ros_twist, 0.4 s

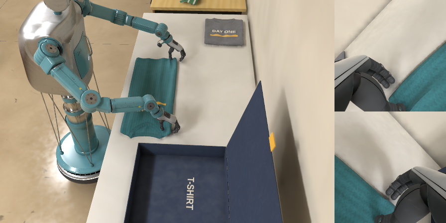R 625 -294 23, -8 0 -100, 100 0 -8, 45, tips 15 17 124, 21 76 125, 4 77 125. L 618 325 22, -8 0 -100, -100 0 8, 44, tips 15 -17 124, 21 -76 125, 4 -77 125. Base. Camera 778 -1559 1434, -9 70 -71, 100 9 -3

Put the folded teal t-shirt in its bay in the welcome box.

right_twist: {linear: {x: 0.017, y: 0.001, z: 0.004}, angular: {x: 0.01, y: -0.15, z: 0.00}}
right_gripper: {position: 0.044}
right_thumb: {thumb_x: 0.000, thumb_y: 0.000, thumb_z: 0.000}
right_index: {index_x: 0.000, index_y: 0.000, index_z: 0.000}
right_middle: {middle_x: 0.000, middle_y: 0.000, middle_z: 0.000}
left_twist: {linear: {x: 0.018, y: -0.001, z: 0.004}, angular: {x: -0.01, y: -0.16, z: 0.00}}
left_gripper: {position: 0.044}
left_thumb: {thumb_x: 0.000, thumb_y: 0.000, thumb_z: 0.000}
left_index: {index_x: 0.000, index_y: 0.000, index_z: 0.000}
left_middle: {middle_x: 0.000, middle_y: 0.000, middle_z: 0.000}
cmd_vel: {linear: {x: 0.000, y: 0.000}, angular: {z: 0.000}}
